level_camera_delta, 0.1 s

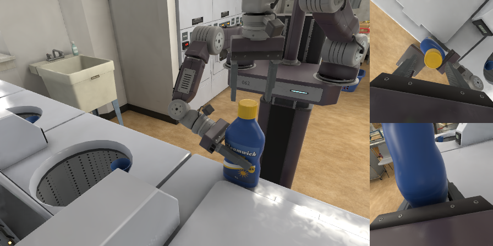R 172 435 524, 78 37 -51, -55 1 -84, 60. L 157 243 540, 0 100 0, -99 0 11, 74. Camera 512, -2 51 86, 100 4 0

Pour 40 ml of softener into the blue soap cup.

R501501500500500500490 L496528496500500501500
